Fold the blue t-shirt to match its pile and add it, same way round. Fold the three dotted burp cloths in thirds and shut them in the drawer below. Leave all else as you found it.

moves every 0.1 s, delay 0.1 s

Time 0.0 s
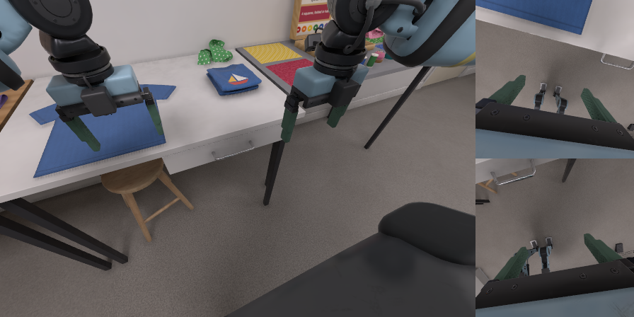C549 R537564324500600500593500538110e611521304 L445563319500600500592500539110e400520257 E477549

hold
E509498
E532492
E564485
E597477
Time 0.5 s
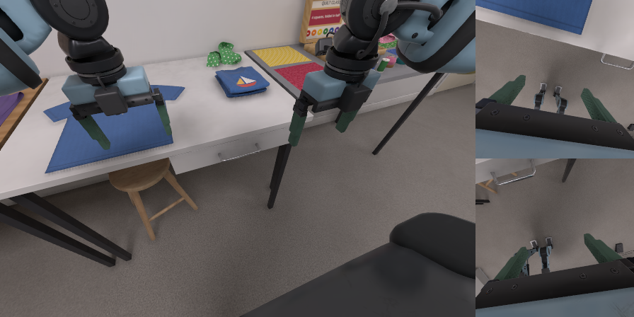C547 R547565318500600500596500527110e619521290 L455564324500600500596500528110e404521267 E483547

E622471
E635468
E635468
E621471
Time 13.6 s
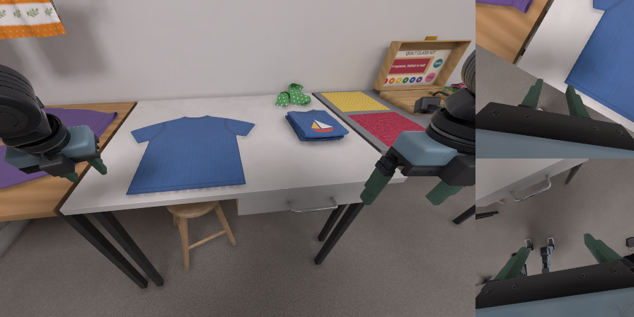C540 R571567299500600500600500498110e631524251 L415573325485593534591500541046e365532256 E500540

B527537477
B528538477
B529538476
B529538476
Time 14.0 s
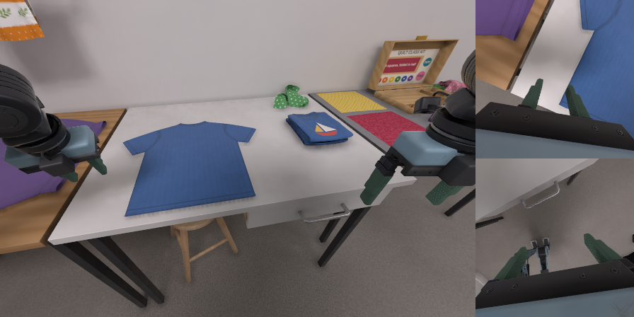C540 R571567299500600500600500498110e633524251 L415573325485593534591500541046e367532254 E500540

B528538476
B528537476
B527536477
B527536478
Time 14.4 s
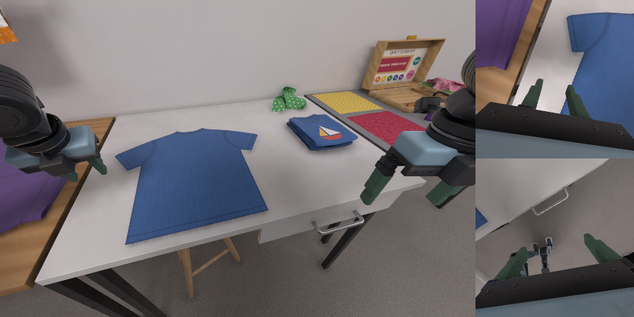C540 R571567299500600500600500498110e631524251 L415573325485593534591500541046e365532256 E500540

B526535478
B525534479
B523532480
B522530481
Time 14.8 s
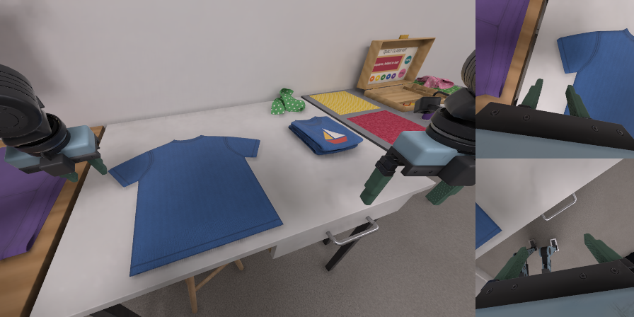C540 R571567299500600500600500498110e631524251 L415573325485593534591500541046e365532256 E500540

B521527482
B519525484
B517523486
B515521487
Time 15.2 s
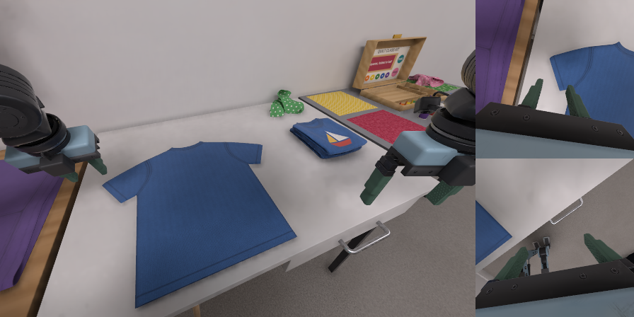C540 R571567299500600500600500498110e632524251 L415573325485593534591500541046e366532254 E500540

B513518489
B510515491
B508511493
B506508494
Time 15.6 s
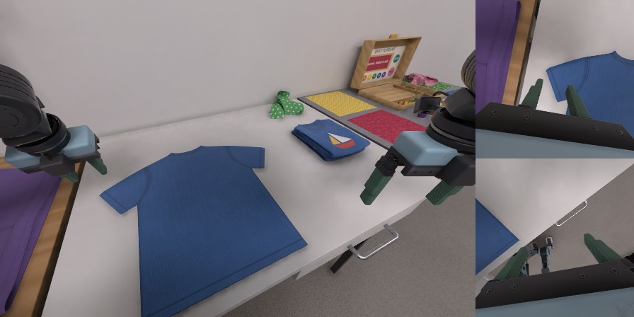C540 R571567299500600500600500498110e631524251 L415573325485593534591500541046e365532256 E500540

B504505496
hold
hold
hold
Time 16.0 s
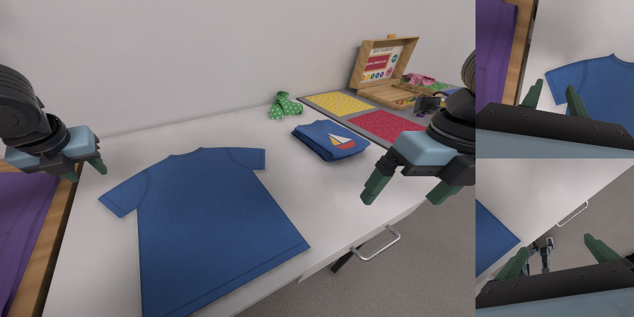C540 R571567299500600500600500498110e631524251 L415573325485593534591500541046e365532256 E500540

L501506501
L502513502
L503522504
L504529505
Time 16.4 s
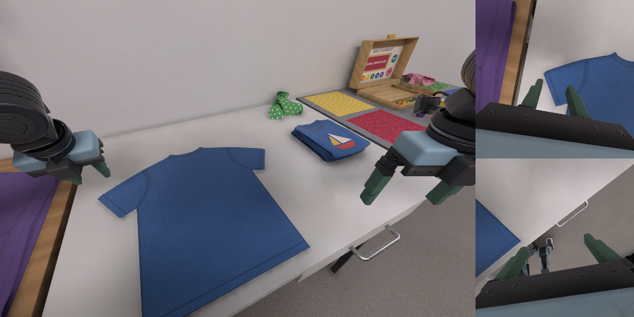C540 R571567299500600500600500498110e631524252 L416579326485593534591500541046e366534257 E500540

L505533505
L505531505
L504524504
L502516502500499500500e502501503
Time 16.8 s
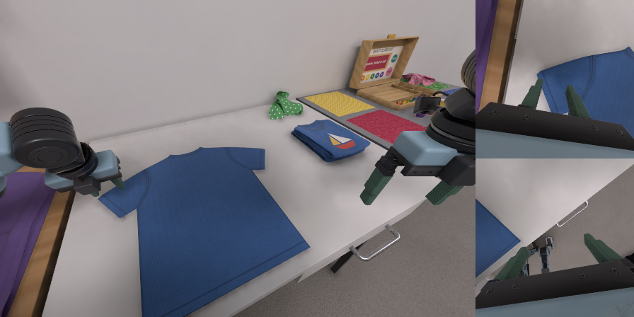C540 R571567299500600500600500498110e631524251 L418592328485593534591500541046e367539260 E500540

L501508501e501500502
hold
hold
hold
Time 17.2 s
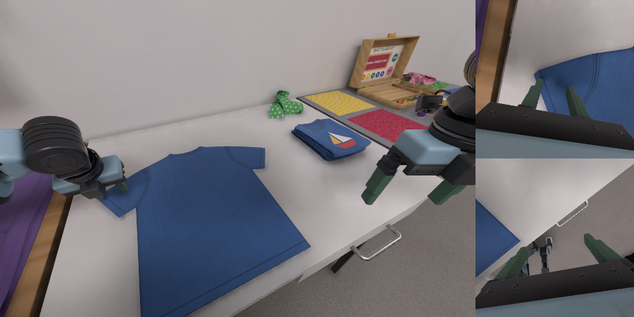C540 R571566299500600500600500498110e631524251 L418593328484593534591500542046e367538260 E500540

hold
L500502500
L500504500
L500506500
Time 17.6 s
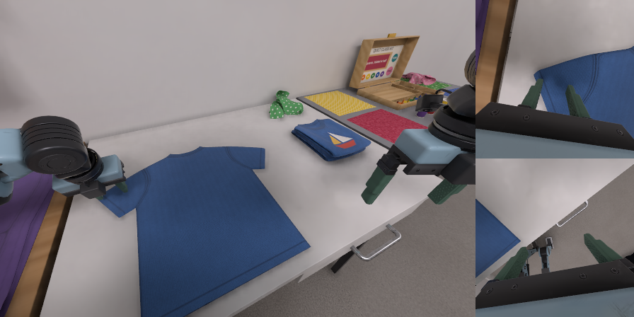C540 R571566299500600500600500498110e631524251 L418594328484593534591500542046e367538260 E500540

L500506500
L500505500
L500505501
L500505501
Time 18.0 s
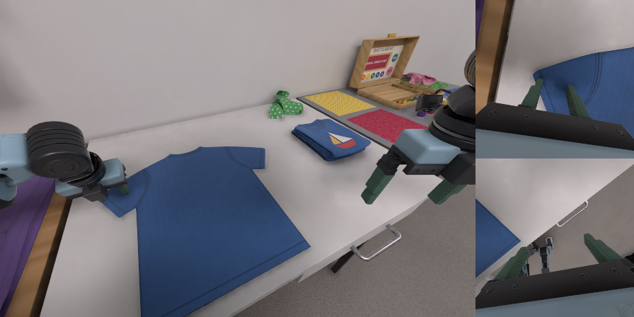C540 R571566299500600500600500498110e631524251 L418596328484593534591500542046e367539260 E500540

L499505500
L500500500
hold
hold
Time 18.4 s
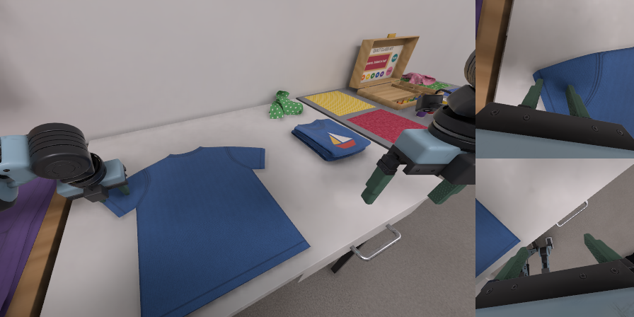C540 R571566299500600500600500498110e631524251 L418596328484593534591500542046e367539261 E500540

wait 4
L499501500
L499502500
hold
L500503500
hold
hold
hold
L500503500500500500491
L502503501
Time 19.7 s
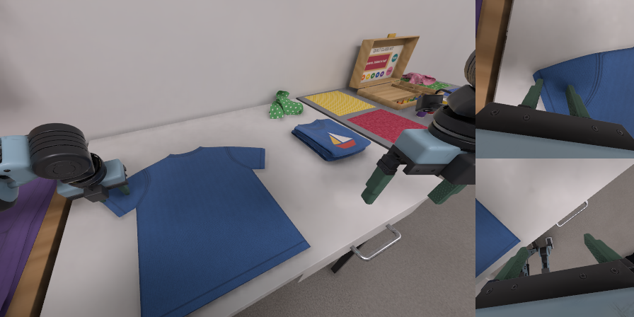C540 R571566299500600500600500498110e631524251 L418596329484593534591500542046e367539261 E500540

L504503502
L505503502500501500491
L505503503
L505503503500500500491
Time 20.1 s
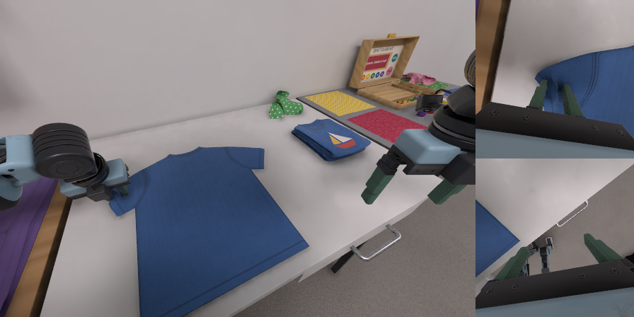C540 R571566299500600500600500498110e631524251 L420596329485592535591500541028e368539262 E500540

L505503502
L505503502499500500491
L505503502
L503503502500500500496
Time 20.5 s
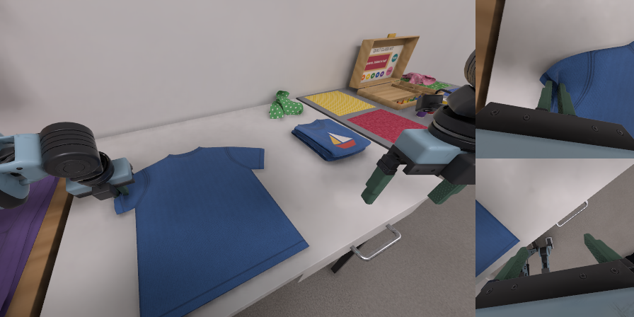C540 R571566299500600500600500498110e631524251 L422596330484593534591500541010e370539264 E500540

L501504501
L500504500500500500497
hold
hold
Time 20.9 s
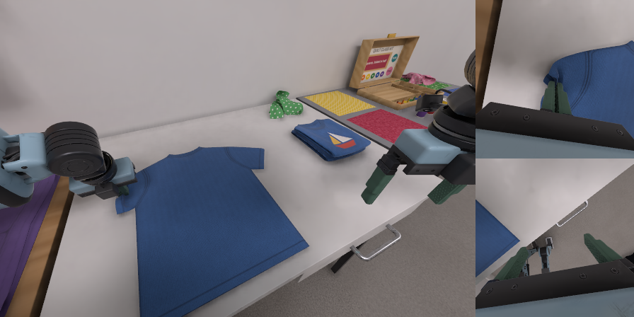C540 R571566299500600500600500498110e631524251 L423596331484592535591500541003e370539264 E500540

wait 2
Re500505502
hold
Re501510503
R498500500500500500460
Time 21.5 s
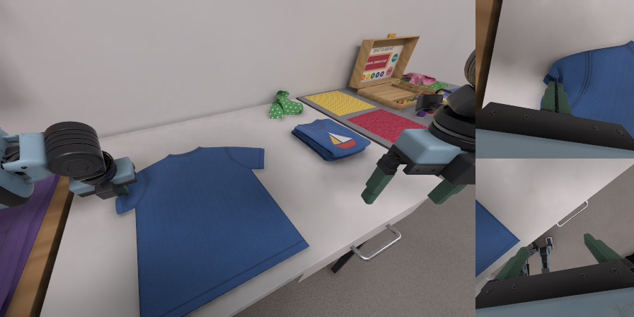C540 R571566299500600500600500498110e631526252 L423596331484592535591500541003e370539264 E500540

R495501499500499500460
R488500497500498500460
R480500494500498500460
R471501491500497500463
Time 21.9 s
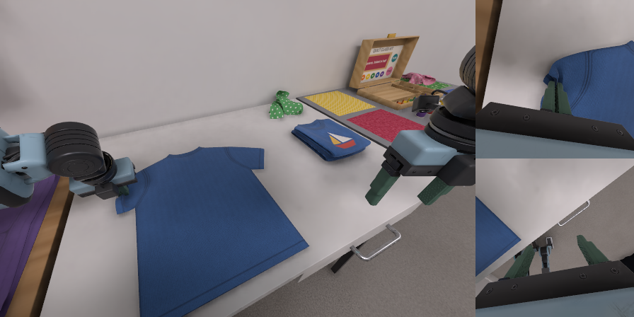C540 R567566298500600500600500500070e629526255 L423596331484592535591500541003e370539264 E500540

R464502489500495500500
R459503487500495500500
R457504487500495500500
R457506487499494500500e472490525
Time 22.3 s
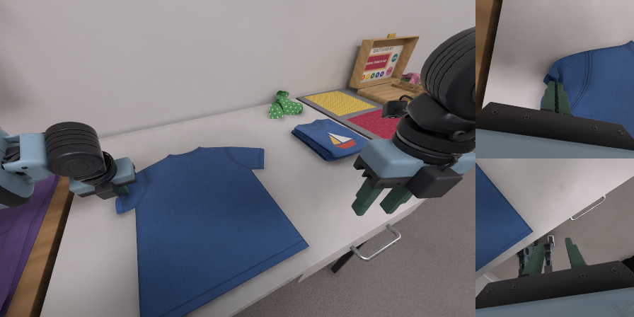C540 R551567293500600501600500507041e620523266 L423596331484592535591500541003e370539264 E500540

R457507487499494500500
R457506487500494500500
R457507487500494501500
R458509487500495501500e465495521
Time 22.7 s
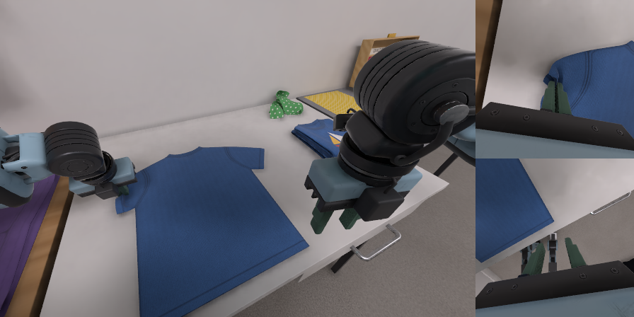C540 R534570288501600500599499515041e610520274 L423596331484592535591500541003e370539264 E500540

R459509488500495501500e461494519
R459509488500494500500e459495518
R459510488500494500500
R459511488500495501500
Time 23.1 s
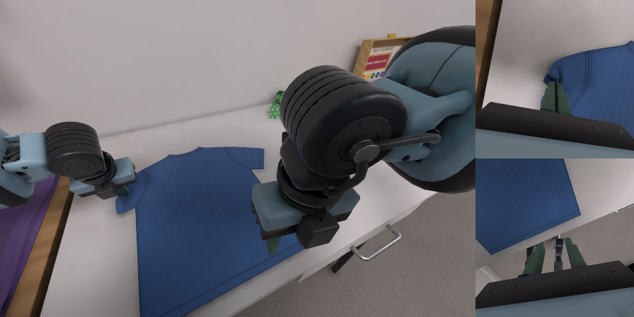C540 R513574281501600500597499524041e588518285 L423596331484592535591500541003e370539264 E500540

R460511488500495501500
R460511488500494500500
R460512488500494500500e458502507
R461513488500495501500e459503504
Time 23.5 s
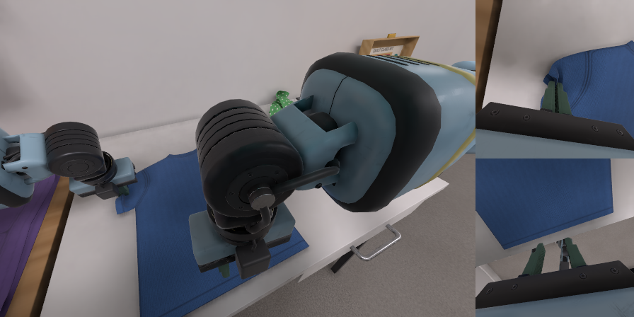C540 R495579276501600500595499532041e568520290 L423596331484592535591500541003e370539264 E500540

R461515488500496501500e457506502
R462518489500497500500e458509501
R463520489500497500500e461509499
R467520490500497501500
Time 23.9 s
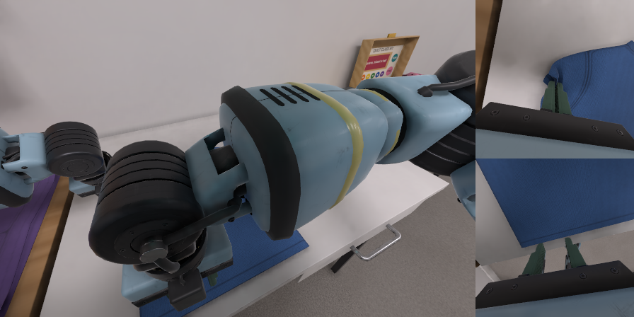C540 R478587270501600500593499538041e550523291 L423596331484592535591500541003e370539264 E500540

R473517492500497501500
R479513494
R487509496500499500500e486510499
R493505498e494509500
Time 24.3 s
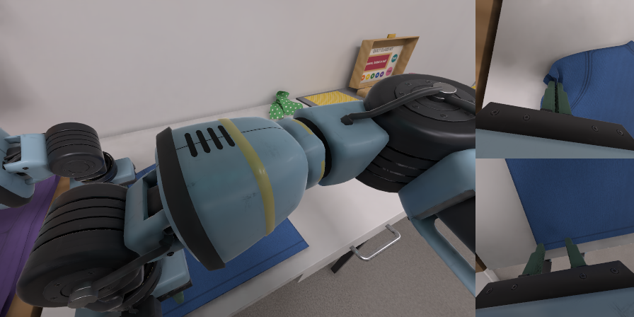C540 R467594267500600500591500541041e540528290 L423596331484592535591500541003e370540265 E500540

Re499507501
R499500501
hold
hold
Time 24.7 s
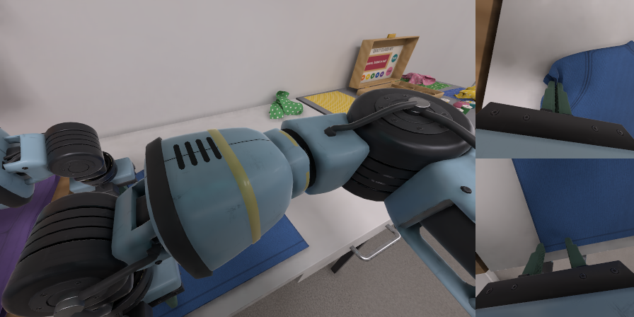C540 R466594267500600500591500541041e539530290 L423597331484592535591500541003e370540265 E500540

R500501500
R500503500
R500506500
R500506501
R500506501
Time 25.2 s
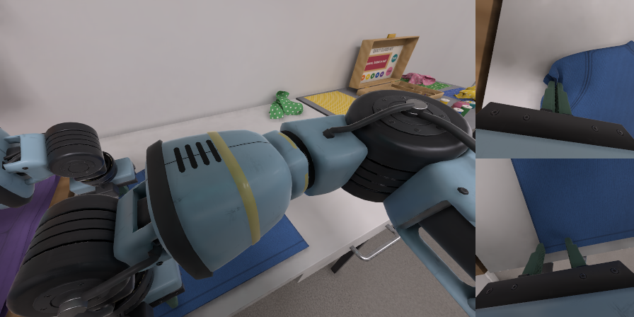C540 R466596267500600500591500541041e539531290 L423597331484592535591500541003e370540265 E500540

R500506500
R500506500
R500505500
R500504500
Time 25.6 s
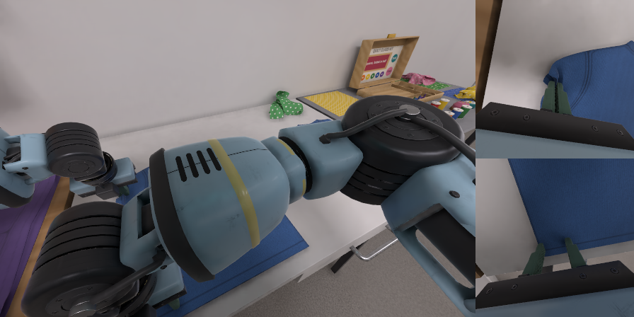C540 R466598267500600500591500541040e539532290 L423597331484592535591500541003e370540265 E500540

R500500500 L500500500500500500500
hold
hold
hold
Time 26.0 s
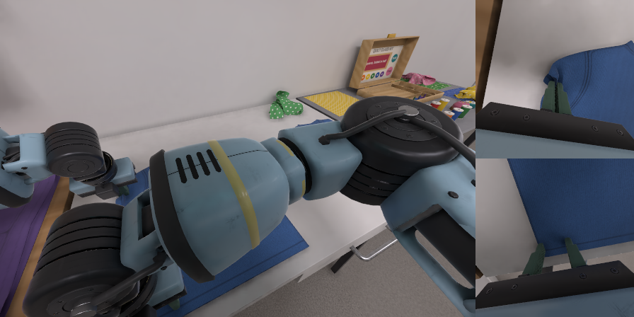C540 R466598267500600500591500541040e539532290 L423596331484592535591500541003e370539264 E500540

hold
hold
hold
R500501500
R500502501
hold
R500503500
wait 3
R500502501500500500491
R502502501
R504503502
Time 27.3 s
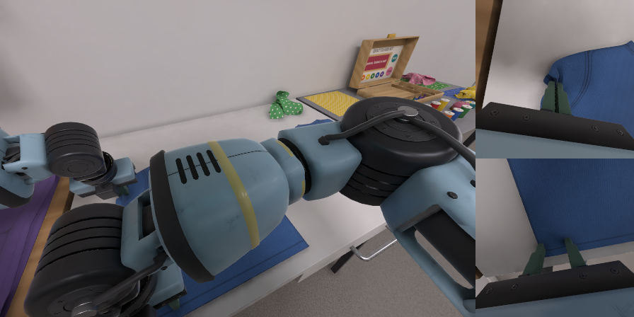C540 R466599267500600500591500541031e539532290 L423596331484592535591500541003e370539264 E500540

R505503503500500500491
R506503503
R506503503500500500491
R506503503
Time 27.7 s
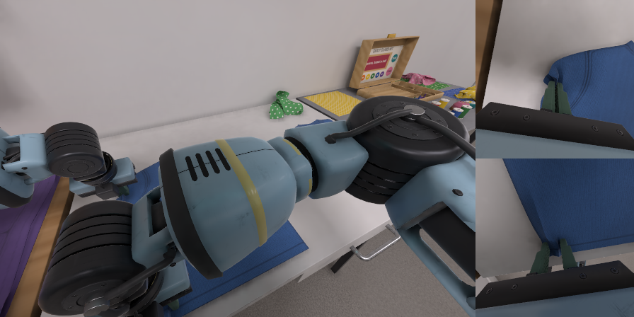C540 R468599268500600500591500541016e541532291 L423596331484592535591500541003e370539264 E500540

R505503502499500500494
R505503502
R503503502500500499497
hold
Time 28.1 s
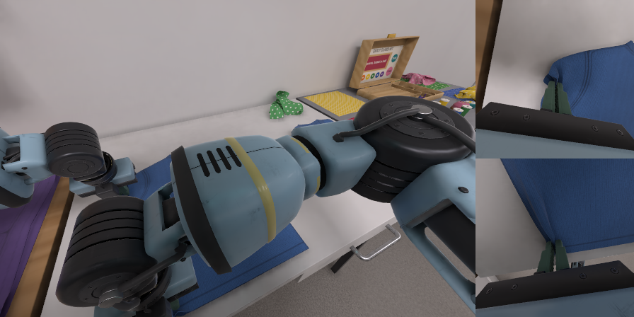C540 R470598269500600500591501541004e543532291 L423596331484592535591500541003e370539264 E500540

hold
R501503501500500500500 L500501501
R501503501500500500497
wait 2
R501502500500500500500 L500499500
R501501500500500501500 L500496501499500501500
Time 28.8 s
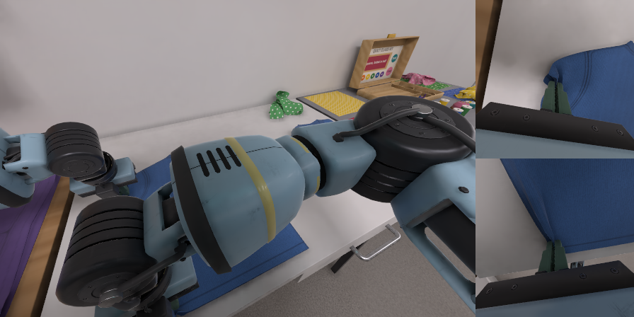C540 R470598269500600500591500542003e543532291 L423596331484592535591500541003e370539264 E500540

R501500501499500502500 L501492501499500502500
R501498501498500503500 L503488502499500503500
R501496500498500504500 L505484502498500505500
R501495500498500505500 L506481503497500505500
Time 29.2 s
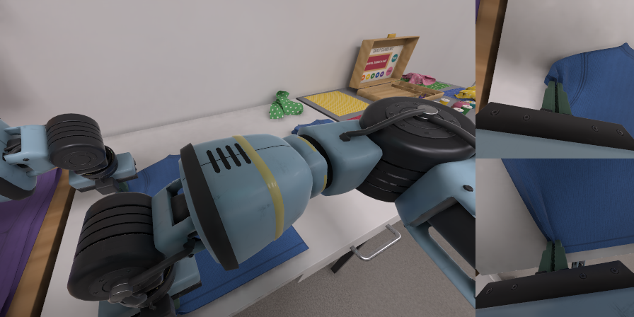C540 R470598269497600498591504542003e545533292 L424592331481592533591504541003e371538266 E500540

R501495501498500506500 L508481504497500506500
R502495501497500506500 L509482505497500506500
R503495501497500506500 L510483506497500506500
R504494502497500506500 L512485506497500506500e518487515
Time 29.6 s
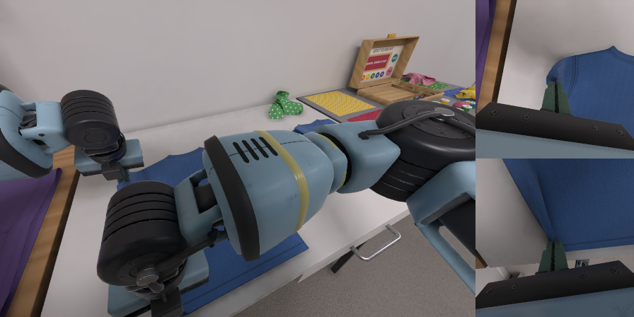C540 R471595269487599494590515541003e553534293 L428583333472592529590515541003e379533273 E500540

R504494502497500506500 L514486506498500506500
R504496502497500506500 L515487507498500506500
R505497502497500506500 L516490508498500507500
R505496502497500506500 L517491509498500507500
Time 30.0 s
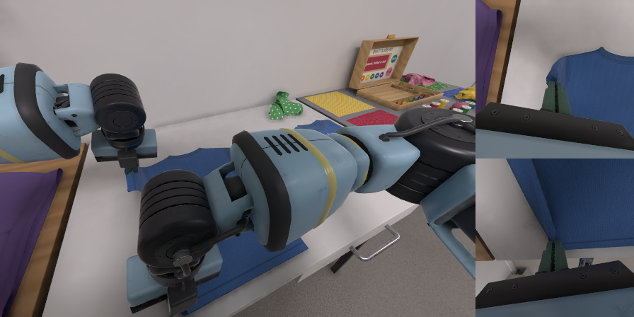C540 R473594270478597490588524540003e561537294 L435578336463589526588525540003e389529280 E500540

R505497502497500506500 L517493509498500506500
R505497502497500506500 L517494508497500506500e527488512
R506498503497500506500 L518496508497500506500e531482511
R506499503497500506500 L519497509498501506500e529488510
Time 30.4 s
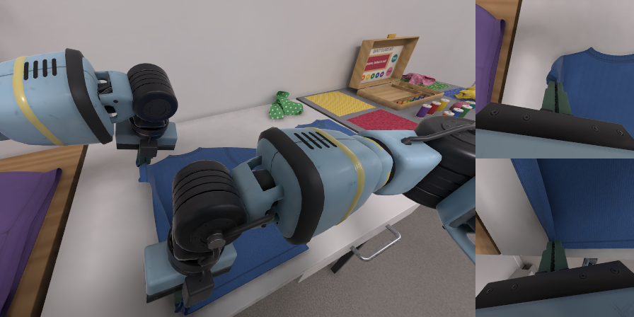C540 R475591271469594486585534539003e569540293 L443575339455587522585535539003e402523286 E500540

R506499503497500506500 L519499509498501506500e531491510
R506500502497500506500 L518503509497500506500e532493509
R506501502497500506500 L517503509498500506500e533495509
R505501503498500506500 L517504509498500506500
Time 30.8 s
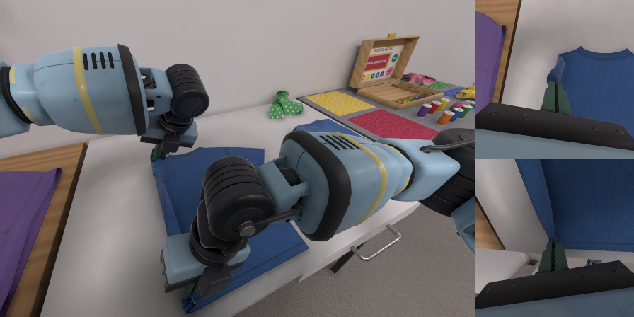C540 R478591272462591482582542538003e575543293 L450575343448583519582542537003e412521289 E500540

R505501502497500506500 L517507508498500506500
R505502502497500506500 L517509508497501507500e532503505
R504502503497501506500 L516511508497501507500e534502504
R504503502497500506500 L515512507498500506500e532507504
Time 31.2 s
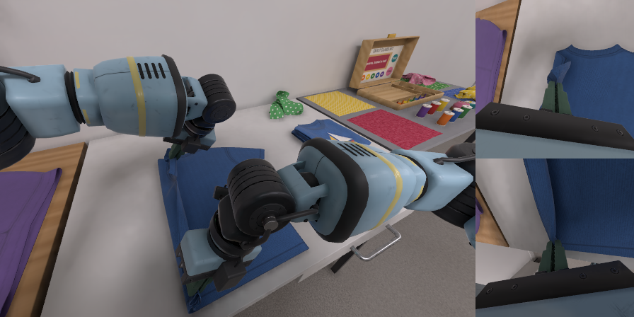C540 R480592273454586479578551536003e582548291 L457579346440578517578552535003e427522292 E500540

R503503501497500507500 L512514506498500506500
R503504501497500506500 L510515505498501506500
R502503501497500506500 L509515505498501506500
R501504500497500506500 L508517503497500506500
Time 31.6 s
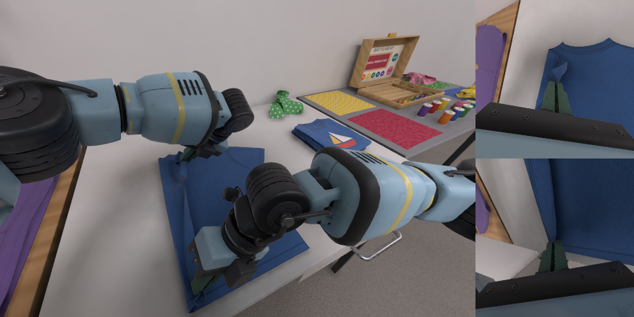C540 R481593274445579475572561533003e589555288 L463585349433573514572561533003e442527294 E500540

R500503500498500505500 L506515503498500506500
R500502500498500504500 L504513502499500504500
R500502500499500503500e505502497 L502509501499500503500
R500502500499500502500 L501505501
